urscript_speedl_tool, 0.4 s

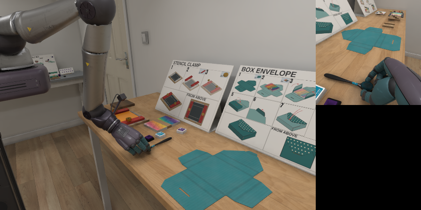R -76 403 712, 45 82 36, 62 0 -78, 10, tips 15 28 124, 15 62 125, 7 44 74, -10 40 65, -21 39 59. Base. Camera 419, -2 32 95, 100 8 0

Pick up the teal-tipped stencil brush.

speedl(in_tool([0.039, -0.001, -0.038, 0.00, 0.00, 0.00]), a=5)
rq_move(234)
set_thumb([0.000, 0.000, 0.000])
set_index([0.000, 0.000, 0.000])
set_middle([0.000, 0.001, -0.003])
set_ring([0.000, 0.000, 0.000])
set_little([0.000, 0.000, -0.002])
set_base([0.000, 0.000, 0.000])
